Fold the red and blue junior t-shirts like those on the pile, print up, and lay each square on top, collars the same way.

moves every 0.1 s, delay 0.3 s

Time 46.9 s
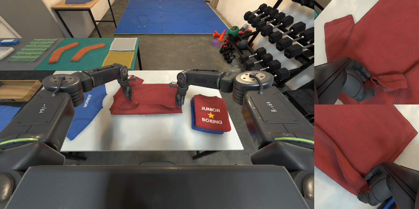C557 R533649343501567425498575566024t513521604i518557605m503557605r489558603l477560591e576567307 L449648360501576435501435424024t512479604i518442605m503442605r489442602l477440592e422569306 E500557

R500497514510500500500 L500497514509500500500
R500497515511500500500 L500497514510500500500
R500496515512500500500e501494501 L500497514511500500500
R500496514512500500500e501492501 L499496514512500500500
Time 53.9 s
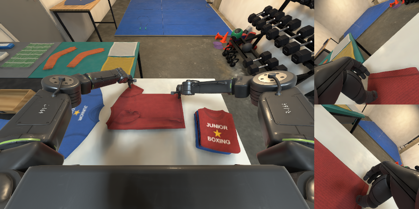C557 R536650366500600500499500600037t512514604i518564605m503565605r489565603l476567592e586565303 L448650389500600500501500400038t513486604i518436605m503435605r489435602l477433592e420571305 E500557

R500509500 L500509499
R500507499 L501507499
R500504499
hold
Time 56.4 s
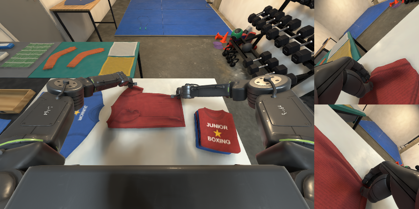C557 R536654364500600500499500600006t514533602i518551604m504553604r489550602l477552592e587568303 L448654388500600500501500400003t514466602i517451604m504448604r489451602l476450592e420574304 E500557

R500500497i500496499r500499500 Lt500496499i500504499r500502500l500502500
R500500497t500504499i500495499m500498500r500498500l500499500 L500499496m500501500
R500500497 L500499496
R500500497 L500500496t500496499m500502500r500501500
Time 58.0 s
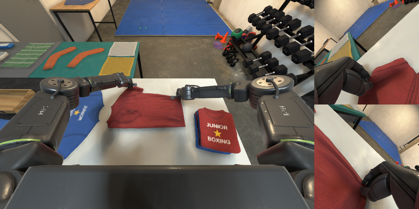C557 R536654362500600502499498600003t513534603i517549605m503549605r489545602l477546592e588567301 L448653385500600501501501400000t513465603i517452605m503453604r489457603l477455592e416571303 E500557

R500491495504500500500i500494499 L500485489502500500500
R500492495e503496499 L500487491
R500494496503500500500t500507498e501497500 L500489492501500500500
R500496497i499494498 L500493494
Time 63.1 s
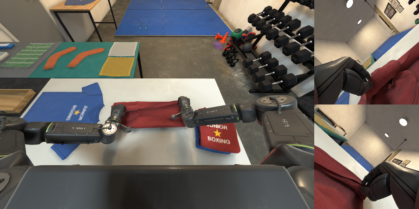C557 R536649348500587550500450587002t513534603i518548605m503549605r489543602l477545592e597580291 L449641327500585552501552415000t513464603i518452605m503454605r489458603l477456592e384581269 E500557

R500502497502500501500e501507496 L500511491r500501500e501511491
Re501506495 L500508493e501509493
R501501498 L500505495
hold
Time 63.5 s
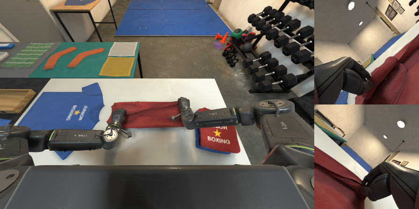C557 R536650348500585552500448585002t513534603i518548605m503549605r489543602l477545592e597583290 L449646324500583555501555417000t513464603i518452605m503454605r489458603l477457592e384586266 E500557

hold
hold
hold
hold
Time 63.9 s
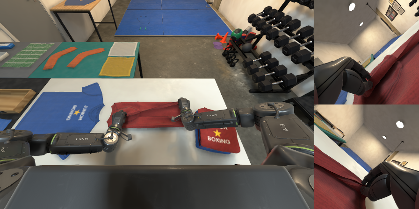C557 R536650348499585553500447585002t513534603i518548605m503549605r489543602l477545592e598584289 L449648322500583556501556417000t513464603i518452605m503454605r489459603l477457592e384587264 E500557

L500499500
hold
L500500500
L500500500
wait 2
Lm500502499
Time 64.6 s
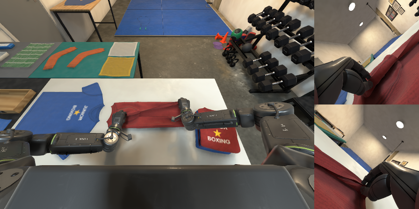C557 R536650348499585553500447585002t513534603i518548605m503549605r489543602l477545592e598584289 L448648323500583556501556417000t513464603i518452605m503454605r489459603l477457592e384587264 E500557

R500499499t501507498 L500499498t500497498i500505498m500501499r500497500l500498500
R500499498499500500500t500504499i500496498m500499500r500502500l500501500 L500499498499500500500t499503500i500501499m500498500r500493500l500495500e499502495
Rt500498500i500500499m500501500r500506500l499506500 L500498497t499507501i500498500m500496501r500490500l500493500e498503493
Rt500493501i500504500m500504501r500508500l500508500 Lt499510502i500494500m500493501r500493499l500490500e498503492
R500499498499500499500m500503500r500507500 L500498497499500500500t500507502i500495501m500496501r500495500l501495499
Rt500491501i500507500m500505500r500507500l500507500 Lt500507501i500494500m500495500r500494500l500494500
R500499498499500500500t500496500i500503500m500502500r500504500l500503500 L501499498499500500500t500502500i500498500m500498500r500496500
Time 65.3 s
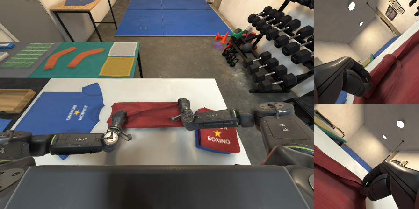C557 R536650347499585552500448585003t513533603i518548605m503549605r489547602l477548592e598584289 L448647322500584555501555416004t513468603i518451605m503451605r489451602l477452592e384588263 E500557

R501499498499500500500t500494500i500505500m500505500r500506500l500506500 L501499498t500505500i500495500m500495500r500494500l500493500
R501499498498500500500 L501499498499500500500
R500499497497500500500 L500499497497500500500t500503500i500497500
R500499497496500500500 L500500497496500500500
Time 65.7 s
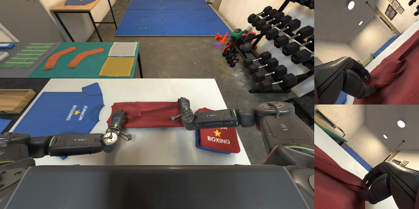C557 R536650347500586551500449586017t513525604i518554605m503554605r489554602l477556592e598583289 L448647322500584554501554416017t513475605i518446605m503446605r489445602l477445592e384588262 E500557

R500500497495500500500 L500501496495500500500
R500500496494500500500 L500501496494500500500
R500501495494500500500 L500501496493500500500
R500501494493500500500 L500501495493500500500
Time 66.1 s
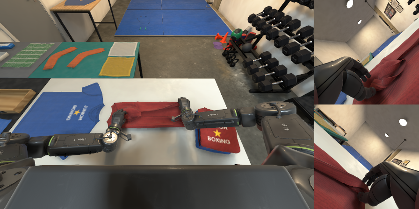C557 R536650346500588548500452588023t513521604i518557605m503557605r489558602l477560592e599583289 L449647321500586551501551414024t512479605i518442605m503443605r489442602l477440592e383587262 E500557

R500501494492500500500 L500501494492500500500
R500501494491500500500 L500501494492501500500
R500501493491500500500 L500501494491500500500
R501500493491500500500 L500501493491500500500
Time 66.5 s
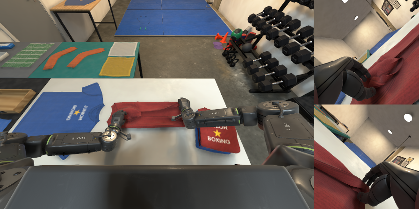C557 R536651345500591542500458591023t513521604i518557605m503557605r489558602l477560592e599581289 L448648320500590545501545410024t512479605i518442605m503443605r489442602l477440592e382586262 E500557

R501500492491500500500 L501500492491500500500
R501499491491500500500 L501500491491500500500
R500499489491500500500e502491503 L500500489491500500500
R500499489490500500500 L500500488491500500500
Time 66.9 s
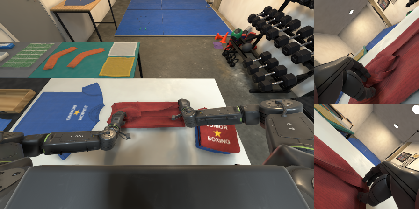C557 R536651342500595532500468595024t513521604i518557605m503557605r489558602l477560592e600579289 L448649317500594535501535406024t512479605i518442605m503443605r489442602l477440592e382584262 E500557

R500499488491500500500 L500500487491500500500
R500500488491500500500 L500500487491500500500
R500499489492500500500 L501499488492500500500
R500499491492500500500i500501500m500501500 L500499489492500500500
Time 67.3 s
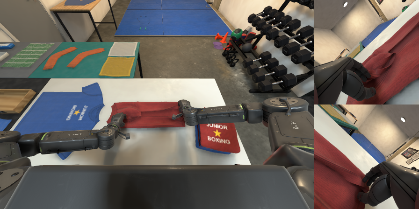C557 R536651339500598522500478598024t513521604i518557605m503557605r489558602l477560592e601577290 L448649314500597526501526403024t512479605i518442605m503443605r489442602l477440592e381583262 E500557

R500498493493500500500 L500498492493500500500
R501496495494500500500t500498500i500502500m500502500r500501500l500502500 L500497495493500500500t500502500i500499500m500498500r500499500l500499500
R501492496495500500500 L500495497493500500500
R501489496495500500500t500497500i500503500m500503500r500503500l500503500 L500493498493500500500i500498500r500498500l500498500
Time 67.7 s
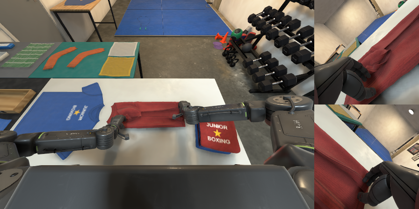C557 R536651336500599513500487599024t513521604i518558605m503558605r489558602l477560592e601575290 L449649310500599516501516401024t512479605i518442605m503443605r489442602l477440592e380581261 E500557

R500485497496500500500 L500490498493500500500t500503500i500497500m500498500r500497500l500497500
R500481497496500500500t500497500i500503500m500503500r500504500l500503500 L501487499494500500500t500502500i500498500r500498500l500498500
R500478498497500500500t500497500e504484502 L501486498494500500500t500504500i500497500m500497500r500497500l500497500
R500477498497500500500t500497500i500503500m500503500r500503500l500503500 L500485499494500500500t500502500
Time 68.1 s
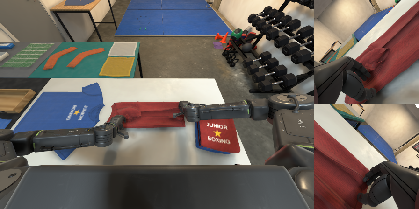C557 R536649334500600506500494600029t513519604i518560605m503560605r489560602l477562592e602573290 L448648309500600508501508400027t512480605i518441605m503441605r489440602l477439592e379579262 E500557

R500477498497500500500t500497500i500503500m500503500r500503500l500503500 L500485499495500500500t500504500i500496500m500496500r500496500l500496500
R500477498t500497500l500503500 L500484499495501500500t500502500i500498500m500498500r500498500l500498500
R500478498498500500500t500497500i500503500m500503500r500503500l500503500 L500485499496501500500t500504500i500497500m500496500r500496500l500496500
R500480499t500497500 L500486499497500500500t500502500m500498500r500498500l500499500
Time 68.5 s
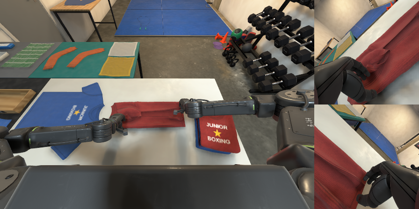C557 R536642334500600503500497600035t512516604i518563605m503563605r489564602l477565592e604568290 L449643308500600501501501400033t512484605i518438605m503438605r489437602l477435592e379577263 E500557

R500482499t500497500i500502500m500502500r500502500l500502500 L500488499497500500500t500503500i500497500m500497500r500497500l500497500
R500485500 L500490499
R500490499i500501500m500501500
hold
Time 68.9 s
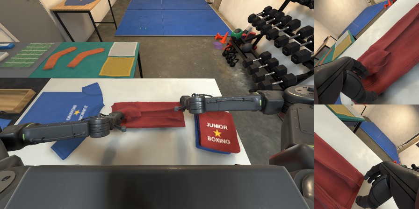C557 R536635333500600501500499600041t512512604i518566605m503566605r489567602l477568592e605564290 L449639308501600497501497400040t512487605i518434605m503434605r489434602l477432592e378574263 E500557

hold
hold
hold
R501499498500498500500 L503498503500502500500
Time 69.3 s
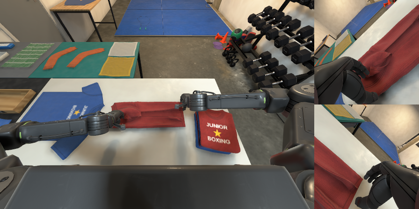C557 R536632333500600501500499600044t512511604i518567605m503568605r489568602l477569592e606563290 L448637308501600495500495400043t512488605i518433605m503433605r489432602l477430592e378574263 E500557

R501500496500496500500 L506497506500504500500
R501500494500494500500 L510496509500507500500
R500500493500494500500t500501500 L512496511501509500500
R500500492500493500500 L514496513501510500500
R500500492500492500500e503495497 L515495514501511500500i500501500r500501500l500501500
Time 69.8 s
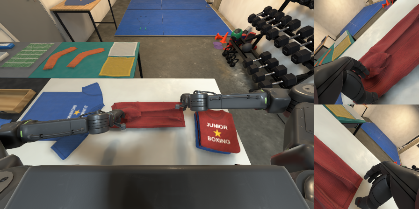C557 R536632333500600501496499600044t512511604i518567605m503568605r489568602l477569592e606563289 L450636310500600495497495400043t512488605i518433605m503433605r489432602l477430592e379574265 E500557

R500500491500491500500i500499500m500499500 L516495515501512500500
R500501491500490500500t500501500m501500500r500499500l500499500 L518495516502514500500t501500500m500501500e509498517
R500501490500490500500m500499500 L520496517502515500500
R500501490500489500500 L521495518502515500500t501498500i500501500
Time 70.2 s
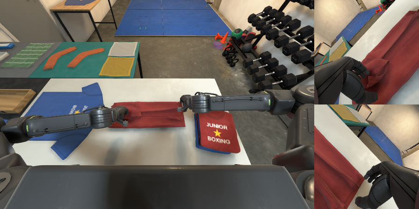C557 R536632330500600501488499599043t512512604i518567605m503567605r489568602l477569592e608562288 L455635315500600496485496401043t512489605i518433605m503433605r489433602l477431592e380574269 E500557

R500501490500489500500 L523495519501516499500t500499500
R500502490500488501500 L524496519501516499500
R500502489500488501500 L526496519501517499500
R500502489499488500500 L526497519502517499500r500501500l500501500
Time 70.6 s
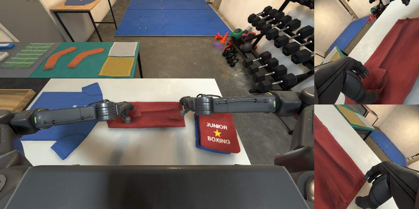C557 R536633327500600501476499597042t512512604i518567605m503567605r489567602l477568592e610561285 L461634321499600497468497405041t513488605i518434605m503433605r489433602l477431592e384574275 E500557

R500503489499488500500i500499500m500499500 L528497519502518499500
R500503490500487500500 L528497518502518499500
R500503490500487500500 L530497518501518499500
R500503490500487500500 L531498517501518499500
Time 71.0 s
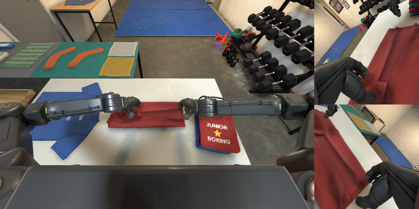C557 R536634324500600500463500593042t512512604i518566605m503566605r489567602l477568592e612561283 L470633327500600499450499413041t513488605i518434605m503433605r489434602l477432592e388574281 E500557

R500503490500488500500 L532498516501518500500e524493526
R499503491500488500500 L533499515501519500500
R499503492500488500500 L534499514501519500500
R500504492500488500500 L536500513500519499500
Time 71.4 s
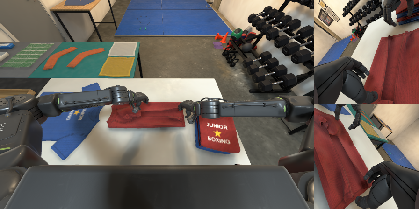C557 R536635321500600500449500586041t512512604i518566605m503566605r489567602l477568592e614560280 L480632333500600500433500426041t513488605i518434605m503433605r489434602l477432592e395573289 E500557

R500505492500487500500 L538501512500520499500
R500505492500487500500 L541502512500521499500
R499505493500487500500e500493502 L543503512501521500500
R499505493500488500500e498493504 L544505511501521500500
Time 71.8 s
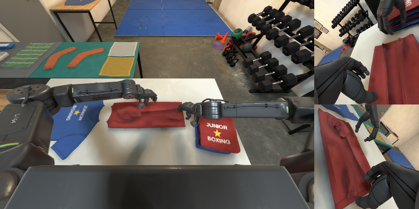C557 R536636319500600500438500578041t512512604i518566605m503566605r489567602l477568592e615559279 L491633338500600499418500442041t513488605i518434605m503433605r489434602l477432592e405571297 E500557

R499506493500488500500e498494504 L544506510501521500500
R499506494500488500500e499498502 L543507510500520499500
R499506494500489500500e499501501 L541507509500519499500
R499506495500490500500e499502501 L539508507501517499500
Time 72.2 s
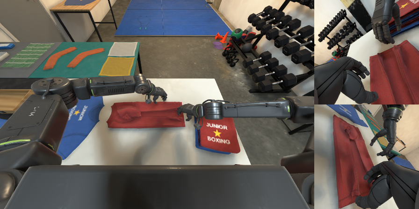C557 R536638316500600500427500569041t512512604i518566605m503566605r489567602l477568592e615557279 L506634342500600500407499464041t513488605i518434605m503433605r489434602l477432592e419571305 E500557

R499506495500491500500e500501501 L535509506501515500500
R499506495500492500500e497502503 L532509505501513500500
R499506496500493500500e498503502 L528509504501511500500
R498506496500494500500e498504502 L524509502500509499500
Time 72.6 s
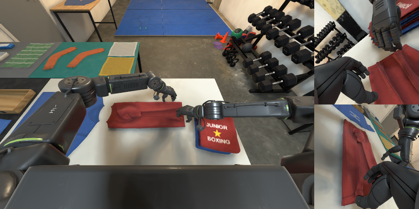C557 R535641315500600500419500559041t512512604i518566605m503566605r489567602l477568592e614558279 L519637345500600499401500484041t513488605i518434605m503433605r489434602l477432592e433575308 E500557

R498506497500496500500 L519509501500506499500
R498506497500497500500 L515508501500504500500
R499506497500497500500 L512509500501503500500
R499506498 L510508500
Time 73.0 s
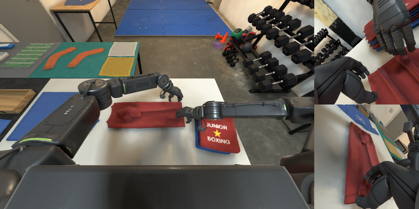C557 R535643314500600500415500553041t512512604i518566605m503566605r489567602l477568592e614559280 L528641347500600499400500495041t513488605i518434605m503433605r489434602l477432592e445578308 E500557

R499506498500498500500 L509509500501502500500
R498506498 L507509500
R498505498500499500500 L506509500
R499505498500499500500 L504508499500501500500
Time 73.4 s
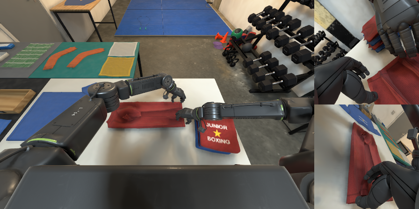C557 R535645314500600500414500551041t512512604i518566605m503566605r489567602l477568592e613560280 L532644347500600500400500498041t513488605i518434605m503433605r489434602l477432592e451580307 E500557

R499504499 L503507499
R499503499 L502506499
hold
hold
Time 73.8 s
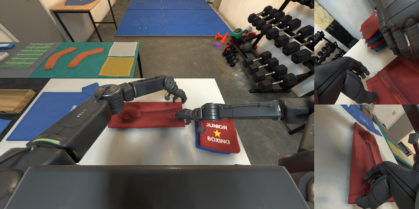C557 R535647313500600500413500550041t512512604i518566605m503566605r489567602l477568592e613561281 L534647348500600499400500499041t513488605i518434605m503433605r489434602l477432592e455582305 E500557

R499500499
hold
hold
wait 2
L498499498
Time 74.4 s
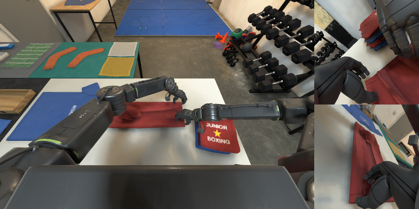C557 R535648313500600500413500550041t512512604i518566605m503566605r489567602l477568592e613561281 L534648348500600499400500499041t513488605i518434605m503433605r489434602l477432592e456583305 E500557

R498499499
hold
hold
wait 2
R499502499 L499500499
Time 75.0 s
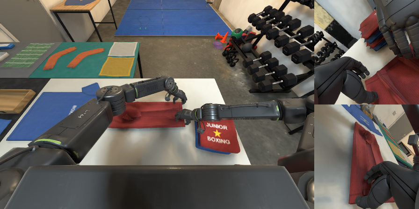C557 R535648313500600500413500550041t512512604i518566605m503566605r489567602l477568592e613561281 L534648348500600499400500499041t513488605i518434605m503433605r489434602l477432592e456583305 E500557

R499504499 L499502499
R499506499 L499505499
R499508498 L499508499
R499509498 L499509499
R499510498 L499510499
R499510499 L499509499
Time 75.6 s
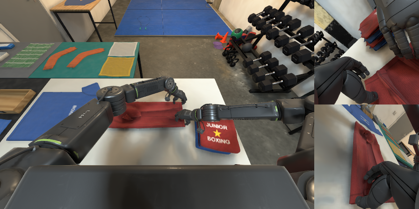C557 R535649313500600500413500550041t512512604i518566605m503566605r489567602l477568592e612563281 L534649348500600499400500499041t513488605i518434605m503433605r489434602l477432592e457583305 E500557

R499509500 L499509499
R499508499 L499508499
R499506499 L499506499
L499504498m500501500
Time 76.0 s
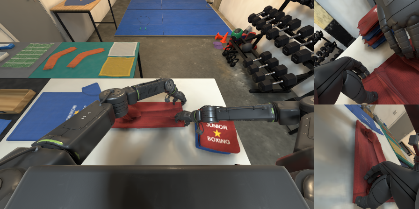C557 R535652313500600500413500550041t512512604i518566605m503566605r489567602l477568592e612565281 L534652348500600499400500499041t513488605i518434605m503433605r489434602l477432592e458585303 E500557

hold
R500502499 Lt500499500
Rm500501501
Rt501500501 Lm501501500r500499500
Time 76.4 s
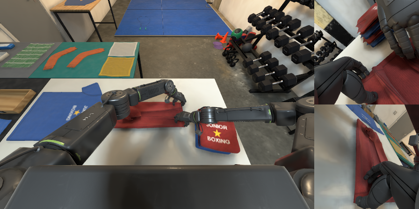C557 R535654314499600500413499550040t512513604i518565605m503565605r489567602l477568592e611566282 L534654348500600500400500499041t513488605i518434605m503434605r489434602l477432592e460586303 E500557

Ri500501500
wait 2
Rt501503499i500499500m500499500r500494500l500494500 L498502499t500497499i500501500r500504500l500504500
R499502500t501508499i500496500m500498500r500493500l500493500 L497502499t501493499i500503500m500501500r500506500l500506500
R498502500t501512498i500494500m500497500 L496501499t501488498i500506499m500503499
R498502500t501512498i500494499 Lt501488498i500507499r500504500l500503500
R498502500t501510498i500494499m500496500r500497500l500497500 L496501499t500490498i500506499m500504500r500503500l500503500
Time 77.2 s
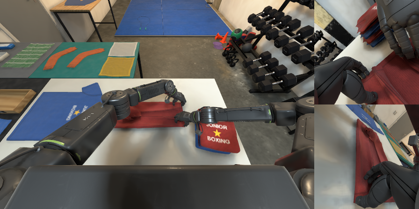C557 R535654314499600500413499550039t512514604i518565605m503565605r489564602l476565592e611566282 L534654348500600500400500499040t513487604i518435605m504434605r489435602l477434592e460586303 E500557

R498502500i500495499m500496500r500497500l500497500 Lt500493499i500505500m500503501r500503500l500503500
R498501500t500505500i500495500m500496500r500496500l500496500 L496501499i500504500m500503501r500503500l500503500
R498501500t500503500m500497500 L496501499t500496500i500504500m500503501r500503500l500503500
R498501500t500504500i500496500m500497500r500497500l501497500 L496501499t500496499i500504499m500503500r500503500l500503500
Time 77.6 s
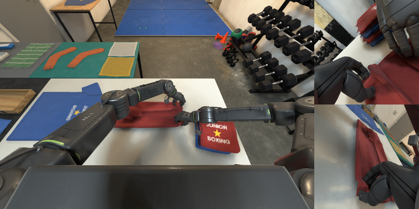C557 R534654314499600500413499550021t513527602i518559604m503561604r489559602l476560592e611566282 L533654348500600500400500499023t513475602i518441604m504438604r489441602l477439592e459586303 E500557

R497501500t500504499i500496499m500497500r500497500l501497500 L496501499t500495499i499504499m500503500r500503500l500503500
R497501500t500504499i500496499m500497500r500497500l500497500 L496501499i499504499m500503500r500503500l500503500
R497501500m500497500r500497500l500497500
Ri500497500 L496501498t500497500i500503500m500502500r500502500l500502500
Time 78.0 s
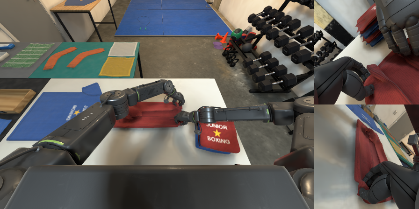C557 R533654314499600500413499550013t514530602i518555604m503557604r489555602l477557592e611567283 L533654348500600500400500499016t513472602i518445604m504442604r489444602l477443592e458586303 E500557

R498501500t500502500m500498501r500498500l500498500 Li500503500r500502500
R498501500t500503500 L496501499t500496499m500502500l500502500
R497501500t500504499i500497499m500498500r500498500l500498500 L496501499i500503499m500502500r500502500
R497501500m500498500r500498500l500498500 L496501499t500496499i500504499m500502500r500502500l500502500
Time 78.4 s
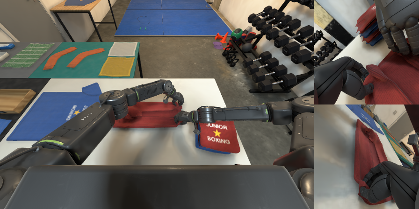C557 R533654314499600500413499550008t513532602i518552604m503554604r489552602l477553592e610567283 L532654348500600500400500499011t514470602i517447604m504445604r489447602l476446592e457586303 E500557

R497501500i500497499r500498500l500498500 L496501499
R497501500t501503499 L496500499
L495500499t500496499m500502500r500501500
R497501500m500500501r500499500 Ll501501500
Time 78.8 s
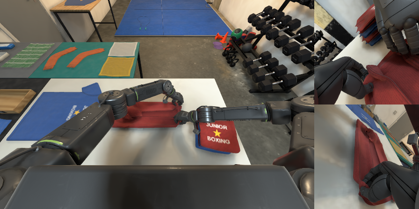C557 R532654315499600500413499550005t513534602i518550604m503552604r489550602l477551592e610567284 L531654348500600500400500499008t513468602i517448604m504446604r489450602l476448592e456587303 E500557

Rt500504499m500500501 L496501499
R497500500i499498500l500499500 L496501499m500502500
R497501500i499497500m500500501 L496501499
R497501500r500499500 L496501499i500504500
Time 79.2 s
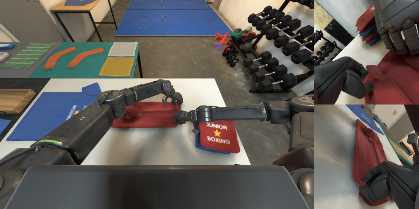C557 R531654315499600500413499550004t513534602i518550603m503550603r489548602l477550592e609567284 L531654348500600500400500499007t513468602i517449604m504447604r489451602l477449592e455586304 E500557

R497501500t501505499l500499500 L496501499
Ri500497499m500499500r500499500 Lt500496499r500501500l500501500
Rr500499500l500499500 L497501499t500495499i500504499m500502500
Rt501506498i500496499r500498500l500498500
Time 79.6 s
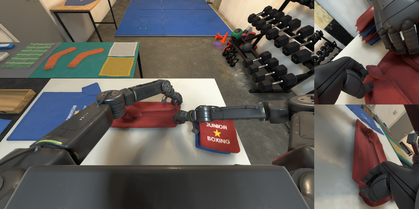C557 R531654315499600500413499550002t513534602i517549604m503549604r489548602l477549592e609568285 L530654348500600500400500499007t513468602i517449604m504447604r489451602l477449592e454587304 E500557

Li500505499m500503500r500501500l500501500
R497499499 L496499499t500494498r500502500l500502500
R495496499500500499500 L494496499500500499500
R493493499 L492493499i500505498
R491490499500500498500m500499500 L490490499m500502499r500501500
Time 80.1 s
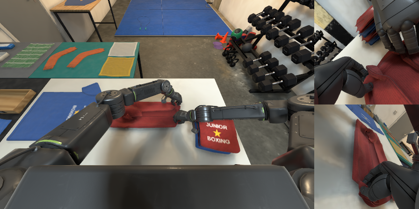C557 R530654315499600500413499550002t513534603i517548604m503548604r489545602l476547592e609568285 L529654348500600500400500499006t513467603i517450605m504449604r489452602l477451592e454587304 E500557

R490488499 L490488498500500498500e485493505
R489486499500500498500i500496499 L489486498m500502500
R489486499500500498500 L488486498500500498500
R488486499500500498500 L488485499500500498500
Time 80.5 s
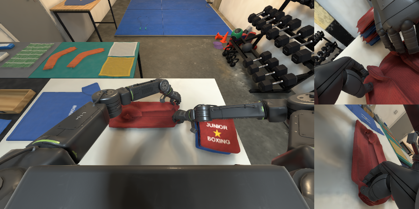C557 R528652315501600500413501550001t513535603i517548604m503549604r489545602l476547592e608567286 L527652348501600500400501499004t513467603i518451604m504450604r489453602l477452592e449585304 E500557

R489487499500500498500t501506498m500498500 L488487499500500498500t501494498i500505499l500501500
R489488499500500498500i500496499e493491510 L490487499500500498500r500501500
R491489499r500499500 L491489499
R492491499i500495499l501499500 L493491499t500493498m500502499
